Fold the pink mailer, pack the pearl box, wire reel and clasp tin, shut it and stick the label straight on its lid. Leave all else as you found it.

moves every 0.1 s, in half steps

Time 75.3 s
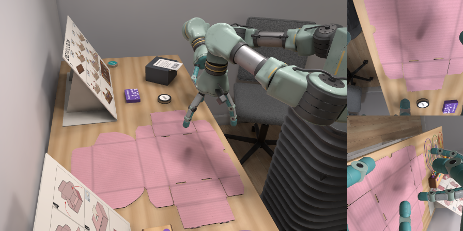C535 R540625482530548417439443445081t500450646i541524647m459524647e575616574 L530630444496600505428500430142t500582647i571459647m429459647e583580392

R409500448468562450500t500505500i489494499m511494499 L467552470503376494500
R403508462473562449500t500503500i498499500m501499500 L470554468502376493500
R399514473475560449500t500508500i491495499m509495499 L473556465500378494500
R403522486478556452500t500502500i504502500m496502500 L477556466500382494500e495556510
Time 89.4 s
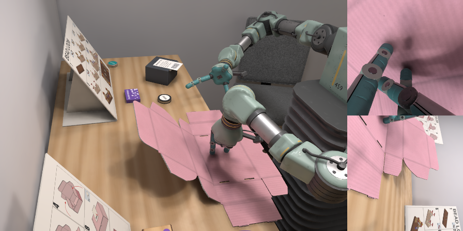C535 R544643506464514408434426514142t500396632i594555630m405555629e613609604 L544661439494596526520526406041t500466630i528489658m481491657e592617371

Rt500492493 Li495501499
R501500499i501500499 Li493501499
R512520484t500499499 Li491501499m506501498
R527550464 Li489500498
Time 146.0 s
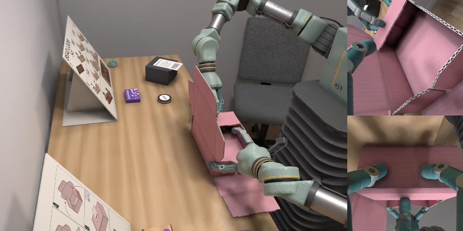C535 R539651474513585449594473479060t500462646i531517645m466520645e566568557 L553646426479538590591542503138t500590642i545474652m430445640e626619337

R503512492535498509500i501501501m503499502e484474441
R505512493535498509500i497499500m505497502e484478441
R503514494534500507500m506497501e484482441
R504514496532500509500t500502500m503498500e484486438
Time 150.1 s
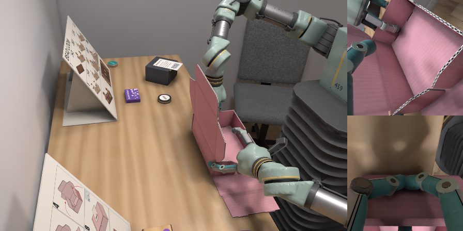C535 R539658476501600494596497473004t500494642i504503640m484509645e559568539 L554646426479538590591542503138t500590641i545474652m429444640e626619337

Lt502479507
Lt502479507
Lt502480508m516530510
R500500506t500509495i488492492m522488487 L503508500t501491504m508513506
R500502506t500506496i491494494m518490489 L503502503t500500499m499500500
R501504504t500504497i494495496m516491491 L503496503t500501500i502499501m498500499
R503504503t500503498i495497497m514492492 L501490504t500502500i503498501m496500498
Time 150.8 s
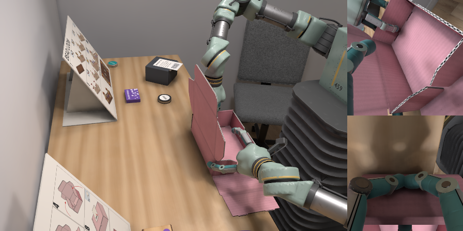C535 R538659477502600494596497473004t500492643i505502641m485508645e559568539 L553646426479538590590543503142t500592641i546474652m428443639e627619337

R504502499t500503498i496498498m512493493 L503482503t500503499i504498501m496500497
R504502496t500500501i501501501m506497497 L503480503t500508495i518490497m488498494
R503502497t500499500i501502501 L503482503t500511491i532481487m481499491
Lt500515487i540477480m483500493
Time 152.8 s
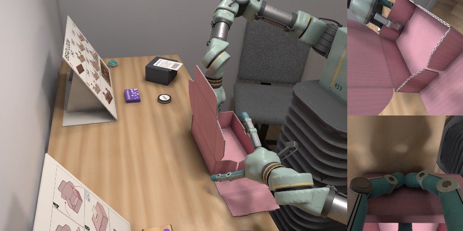C535 R539660476502600494596497473007t500491644i507503642m485509645e559569539 L556641417478538590590543504142t500609627i595446629m405445629e632616333

L513486452
L508490473
hold
hold
hold
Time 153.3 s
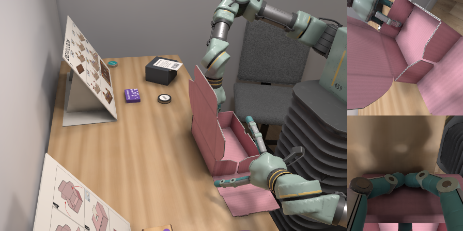C535 R539660476502600494596497473007t500491644i507503642m485509645e559569539 L557640410478538590590543504142t500609627i595446629m405445629e636614331

hold
hold
R503496503 L503496503
hold
hold
R503498503 L504498502
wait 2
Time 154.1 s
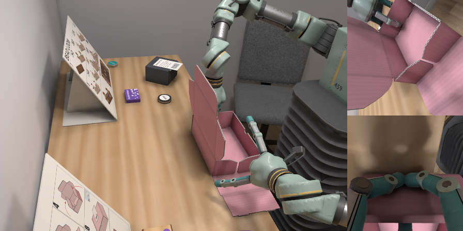C535 R539660476502600494596497473007t500491644i507503642m485509645e559569539 L558640411478538590590543504142t500609627i595446629m405445629e636614331

Lt500498501i500499500m501501501
Lt500478516i489506510m507504507
Lt500446528i461520524m538523525
Lt500415525i438532527m561536527
Lt500399501i432535517m568540519
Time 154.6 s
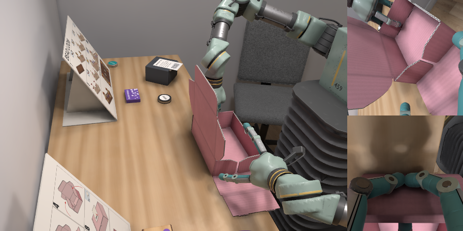C535 R539660476502600494596497473007t500491644i507503642m485509645e559569539 L558640411478538590590543504125t500560654i564461650m433462650e636614331

Lt500411479i452525506m547528506
hold
Lt500473483i489506498
Li493504498m507504499
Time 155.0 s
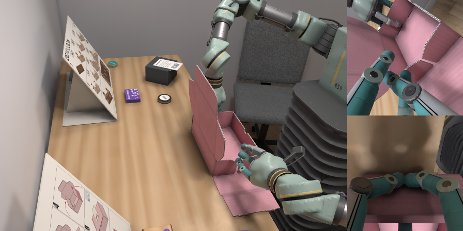C535 R539660476502600494596497473007t500491644i507503642m485509645e559569539 L558640411478538590590543504034t500472635i517485656m479489656e636614331

L502496509497504506500t500495495
L507496529489514526500
L510498553479524549500
L514498569473532565500
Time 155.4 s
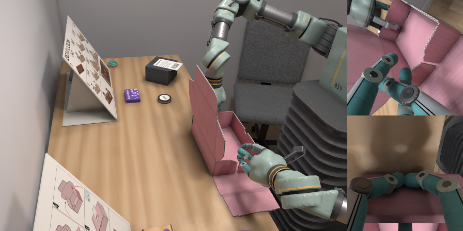C535 R539660476502600494596497473007t500491644i507503642m485509645e559569539 L558640414479540589584554496030t500467630i513488655m484492656e635614332

L514498574470536571500
L516498574467536571500t500499500
L515498576469536569500
L516498574469536569500
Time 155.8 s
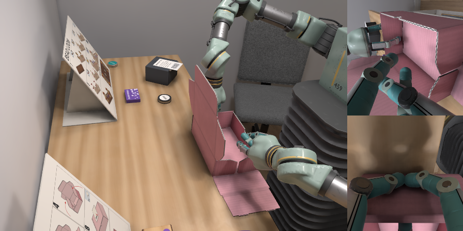C535 R539660476502600494596497473007t500491644i507503642m485509645e559569539 L560641426480548585552579468030t500466630i513488655m484492656e629613334

L514500577472534567500
L508500585478526553500
L500504598486516535500
L491506609494508517500t500501500
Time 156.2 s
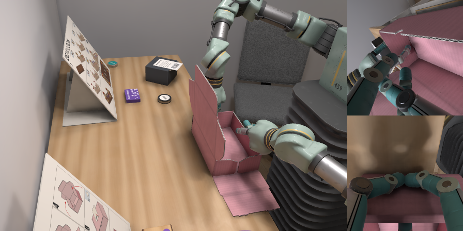C535 R539660476502600494596497473007t500491644i507503642m485509645e559569539 L562641438477552582519585451031t500466629i513488655m484492656e621612339

L488510614
L485512617
L485510614
R503498500 L487508601e433510575
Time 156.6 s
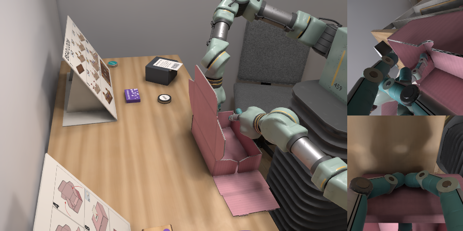C535 R539660476502600494596497473007t500491644i507503642m485509645e559569539 L558644460477553582514585449030t500467629i513488655m484492656e607614351

L488508582t500499500e446506566
L489506559
L490508542
R503498500 L491510522
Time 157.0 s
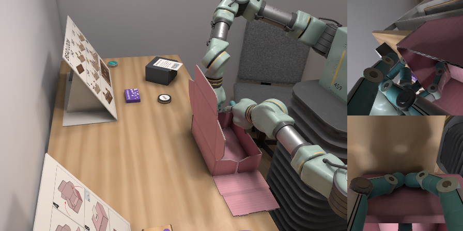C535 R539660476502600494596497473007t500491644i507503642m485509645e559569539 L556645472477553582514585449031t500466630i513488655m484492656e599615360

L492514510
L494516500t500501500
R503500500 L494518497m500501500
Rt500502499i498500500m507496497 L497520497
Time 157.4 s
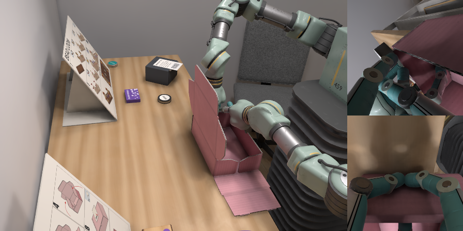C535 R539660476502600494596497473007t500491644i507503642m485509645e559569539 L554647473477552582514585449031t500466629i514487655m487488656e599617362

L499522499
Rt500503498i497499499m508496496 L500524500m498505500
Rt500505498i496499498m509495496 L500526500t500499500i499504500m496509500
Rt500506497i494499497m510495495 L500528500i500506500m495512500
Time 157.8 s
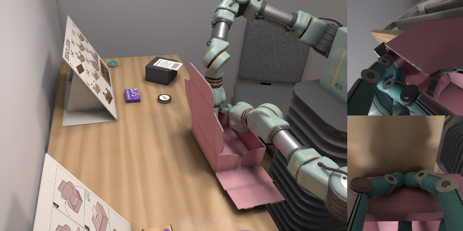C535 R539660477502600494596497473006t500491644i507502642m486508645e559569539 L554649473476551582513586450037t500467630i515480656m488482656e599619362

R501500499i494499498 L500530500i499507500m494514500
L499534499i498509499m493517499
L500536497i497511499m492519499
Lt500501500i496514499m493523499
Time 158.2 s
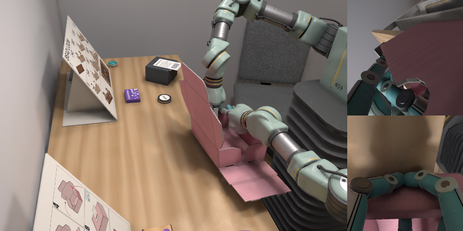C535 R539660477501600494596497473006t500491644i507502643m486508645e559569539 L554651474476550583512587451044t500466630i515475656m487476655e600621362

Li497516499m492526499
Li497519499m491528499
Li496521498m492530498
Li495523498m491532498
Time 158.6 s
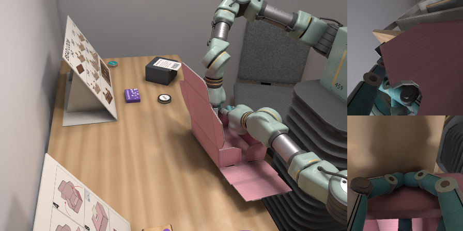C535 R539660477502600494596497473006t500491644i507502643m486508645e559569539 L554651473476549584511587452043t500467629i514475656m487476655e600622362

Rt500505498i495500498m507496497 Lt500499500i496524497m491533497
Rt500502499i498500499m502498499 L500530497i496525497m491535496
Rt500499500i501500500m499500500 L499532496i498525497m492537496
Rt500498500i502501500m498501500 L499534496i496527496m491537496
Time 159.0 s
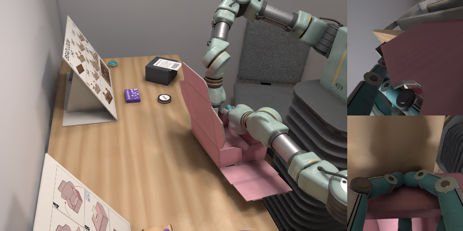C535 R539660477502600494596497473007t500490645i508502643m485508646e559569539 L554651474476549584511587452042t500466630i514477656m487478656e600622362

Rt500497500i503502501m498502500 L500536494i496529496m490539495
Rt500497500m498502500 Lt500501500i495531495m492542493
R500500500i502503501 L502538496i494532494m492543493
Ri501502500m500500499 L502540496i494534493m492545492
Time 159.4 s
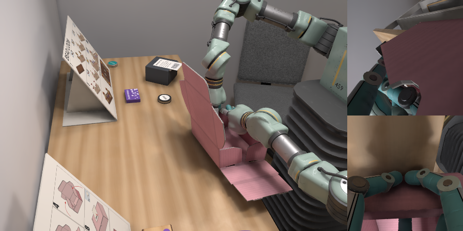C535 R539660476502600494596497473014t500487645i510503644m483510646e559569539 L554651474476548584511588453041t500466629i514477656m487479656e600622362

Rt500501502i500503503m502499501 Li494535493m492546491
Li494536492m492546491
Rt500502501 Lt500499500i493538491m493546491
Rt500505500i496499501m503498500 Li491536491m493547490
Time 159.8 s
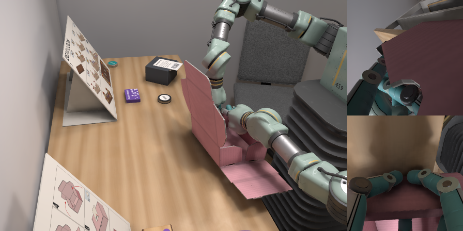C535 R539660476502600494596497473013t500487647i511505646m484510646e559569539 L554650474476548584511588453040t500467630i515479656m488479655e600622362

Rt500505500m502499500 Li491537490m494547490
Rt500503500i495498500m499500500 Li490538490
Rt500499500i494497499m499500500 Li490539489m494547490
Rt500503499i496499498m503498499 Lt500501500i490540489
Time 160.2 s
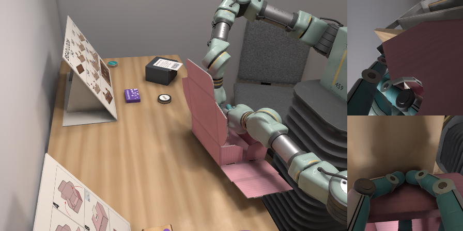C535 R539660477502600494596497473009t500490647i509504648m484510647e559569539 L554650474476547585511588454039t500466630i517481656m490480655e600622362

Rt500507497i493497495m509495496 Li489541488m494547490
Rt500510495i489495493m513492494 L500544492i489541487
Li487541486
Rt500506497i492497496m509494496 Li486540486
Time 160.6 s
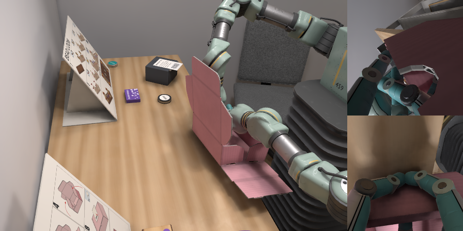C535 R539660476502600494596497473005t500493646i507503646m486509646e559569539 L554650474476547585511588454036t500467629i520484657m493482654e600623362

Rt500506497i491496495m510493495 Lt500499500i485540486m491545490
Rt500507496i489496494m511492494 Li484539485
Rt500508496i488495493m512491493 Li482539485m490544491
Li481539484m489544491
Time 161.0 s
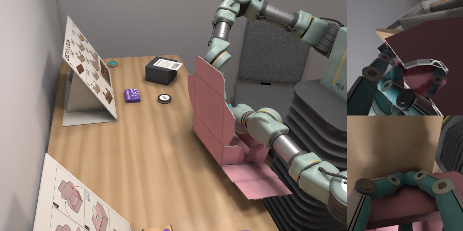C535 R539660476501600494596497473005t500493646i507503646m486509646e559569539 L554650474476547585511588454036t500466630i520485657m493482654e600623362

Li480539484
Lt500501500i479540483
Li478540483
L498532491i477540482
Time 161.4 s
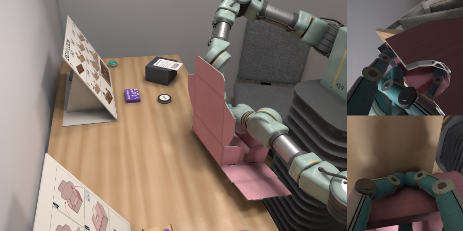C535 R539660476501600494596497473005t500493646i507503646m486509646e559569539 L554650474476547585511588454036t500466629i520485657m493482654e600623362

L498514491i476540481
L496496490i475540480e486466502
Rt500505497i492498496m508493495 L496486493t500499500i473537479m491540491
Rt500506497i492496495m509493495 L499484484m492533492
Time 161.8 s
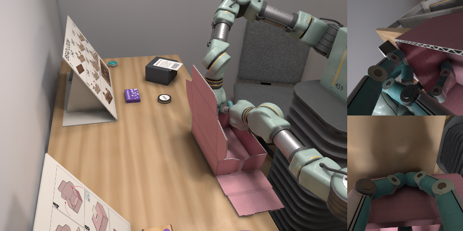C535 R539661476502600494596497473005t500493646i506503646m484508647e559570538 L554646474477549584512587453023t500467630i511500653m485499654e599619361

Rt500507496i491495494m512493493 L504482469i479525482m493527492
Rt500508496i490494493m514494493 L514486430i482520484m499520493
Rm516495493 L526492395i491511492m501504499
L535488373t500501500i509483510m502481505
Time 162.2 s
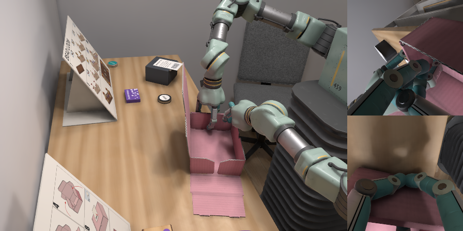C535 R538661476502600494596496473005t500494645i505504645m482506647e559569539 L555643465477553582515585450040t500466629i492523638m482518649e603615355

Rt500506497i492494495m514496494 L540488363i518470517m503477506e595484405
Rt500505498i494495496m511496495 L539490362498498504500i518471514m503479504
Rm511496495 L539490364497496511500m501489502
L543492366492490527500t500499500i506491502
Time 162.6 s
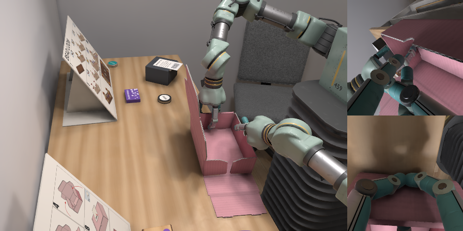C535 R539660476502600494596497473005t500494646i506504646m483507647e559569539 L562642441474553581513585449025t500467629i509493654m485494655e621612339

Rt500505497 L548492369487484545500i504495501
L554494369483478559500i502497501
L555492371484474566500t500501500
L555492371484474566500t500501500
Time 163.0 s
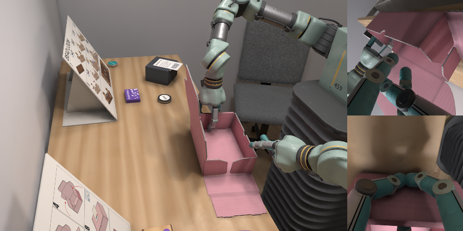C535 R539660476502600494596497473005t500494646i506504646m483507647e559569539 L568641421454549574497582443030t500466629i513488655m485492656e649609326

L552492374484474566500
L541494408487482548500
L525496453
L508496490497498508500t500499500
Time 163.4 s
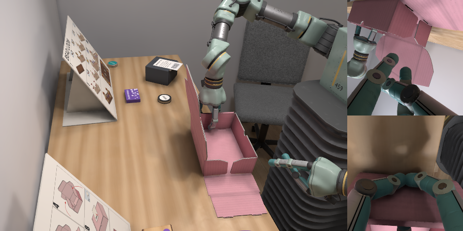C535 R539660476502600494596497473005t500494646i506504646m483507647e559569539 L576640400429535562478572434029t500467629i513488655m485492656e673605323

hold
hold
hold
L503498503t500501501
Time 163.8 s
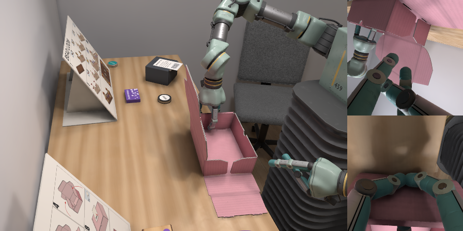C535 R539660476502600494596497473005t500494646i506504646m483507647e559569539 L576640400429534562477572434030t500466630i513488655m485492656e674605323

Lt500514511i509495502m491495502
Lt500546524i536481500m465479500
Lt500578524i564467487m438464487
Lt500599506i567466476m435462476
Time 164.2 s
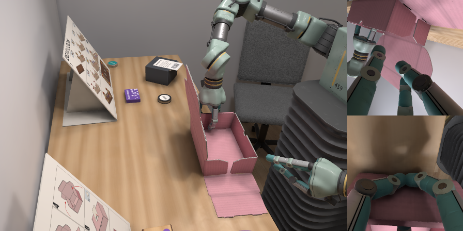C535 R539660476502600494596497473005t500494646i506504646m483507647e559569539 L576640400429534562478572434040t500493648i531478658m467481658e674605323

Lt500600475i555472471m447469471
Lt500567471i532483477
Lt500531480i517491485
Ri494496496 Lt500510491
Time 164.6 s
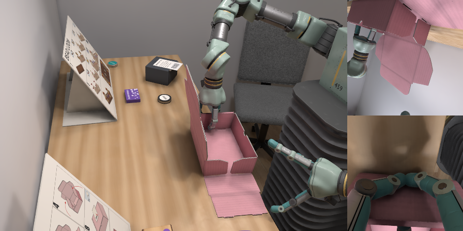C535 R539660476502600494596497473005t500494646i506504646m483507647e559569539 L576640400429534562478572434142t500605631i590448635m410448635e674605323

Rt500504497 Lt500497502i504498495m496498495
Rt500500498i497498497m508498496 L506496500494504508500t500485512i494503502m506503502
Rt500490500i507504500m502502498 L509492498488508519500t500489509i492504503m508504503
R501496501t500483501i516510501m495505499 L510490493483510529500t500487510
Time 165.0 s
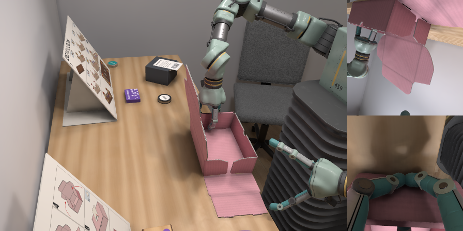C535 R539660476502600494596497473007t500491645i507504645m483507646e559569539 L577639399429533562474569433142t500596638i586451637m414450637e674605323

R503494503t500481502i517511502m494506500e500502500 L510488493480512532500t500487508i496502502m504502502e509480498
Rt500485502m493505501e501500499 L512488495482512527500t500488507i491505507m509505507e504476496
Rt500493501i506503501m496503501 L509490498483510523500t500489504i491505507m509506507
Rt500499500 L506492497488506519500t500493502i489506508m511506508
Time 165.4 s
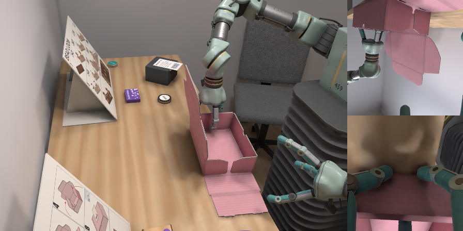C535 R539660476502600494596497473039t500471647i523514647m477513647e559569539 L578638398428528563458556428142t500582646i578455642m422455642e676601323

R501498501i500499500e499502496 L506494497489506518500i489506505m510506505e490470498
R501494501t500502500e500500500 L507492493486508521500i489506503m510506503
R501488501t500501500 L510488493483512526500t500498500i490506501m510506501
R501466501 L513488491479514533500t500496500i490506500m510506500
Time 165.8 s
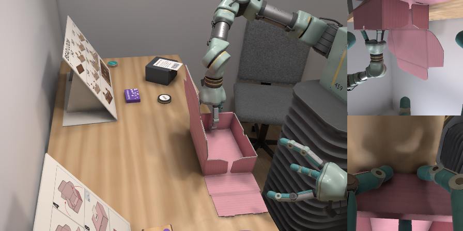C535 R539659476502600494596497473038t500473647i523514647m477514647e559568539 L579637397427524564450545426136t500578647i565462647m435462647e676597322

R501436501 L515486492477516534500t500494499i491506499m509505499
R501410501 L513488494477514532500t500491500i491505500m509505500
R501400501 L513488494477514532500t500491500i491506500m510506500
R501422501 L510492496483510523500t500492500i490506500m511506500
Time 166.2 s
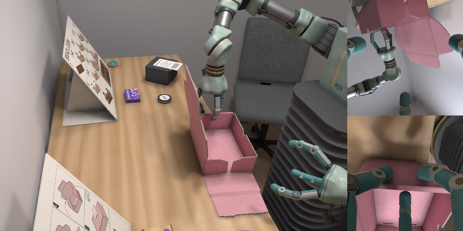C535 R539647476502600494596497473038t500473647i523513647m477514647e562562541 L581635395429519568437524426112t500568647i553469647m446469647e679596323

R501454501 L506494497491506514500t500492500i490506500m510506500
Lt500492500i490506500m510506500
Lt500492500i496502500m504502500
Lt500491500i496502500m504502500
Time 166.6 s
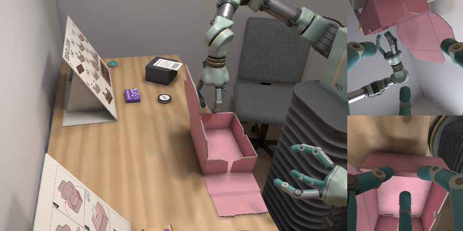C535 R539641476502600494596497473038t500473647i523513647m477514647e563559541 L581634395430518569433517427090t500559647i543475647m457475647e679596323

Lt500491500i496502500m504502500
Lt500491500
Lt500501500
L503496500t500497499i492505499m508505499
